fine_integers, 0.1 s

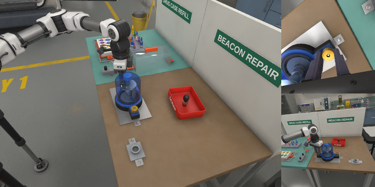R 712 -150 839, 1 1 -100, 52 85 1, 25. Camera 481 -725 1322, 36 64 -68, 88 -48 1
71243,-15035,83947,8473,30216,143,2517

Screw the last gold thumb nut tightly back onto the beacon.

71202,-15161,83948,8550,30191,132,4017
